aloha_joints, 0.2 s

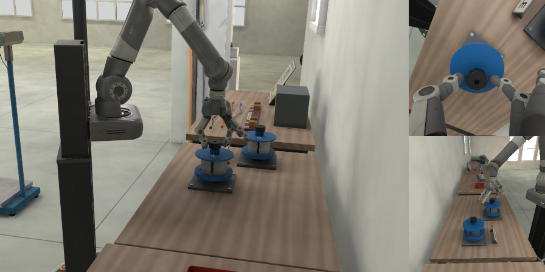R joints -14 17 -46 126 5 50 -65, 426 -192 990, 0 0 -100, 99 14 0, 59, tips 0 -42 176, 30 125 157, 0 40 178, -30 125 157. Torso joints 780. Base. Camera -3 -1668 1508, 24 92 -31, 97 -24 4
[-0.239, 0.304, -0.798, 2.195, 0.082, 0.880, -1.140, 0.39, 0.000, -0.042, 0.176, 0.030, 0.125, 0.157, 0.000, 0.040, 0.178, -0.030, 0.125, 0.157, 0.780, 0.000, 0.000, 0.000]

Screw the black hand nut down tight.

[-0.136, 0.276, -0.679, 2.196, 0.024, 0.867, -1.538, 0.39, 0.000, -0.043, 0.176, 0.030, 0.125, 0.157, 0.000, 0.040, 0.178, -0.030, 0.124, 0.157, 0.780, 0.000, 0.000, 0.000]
